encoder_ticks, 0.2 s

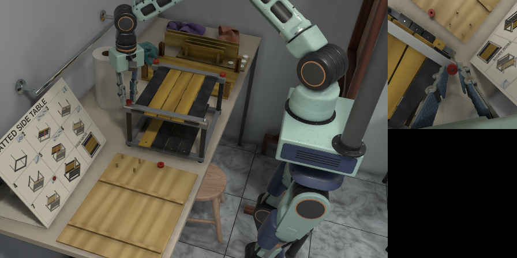R joints 27 55 43 82 -41 59 -115, 610 -3 212, 0 0 -100, 64 77 0, 23. Torso joints 444. Camera 135 1094 1049, 17 -76 -63, -96 -27 7
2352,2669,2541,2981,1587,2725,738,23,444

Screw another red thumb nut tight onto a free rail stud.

2317,2646,2481,2983,1643,2702,1010,18,444
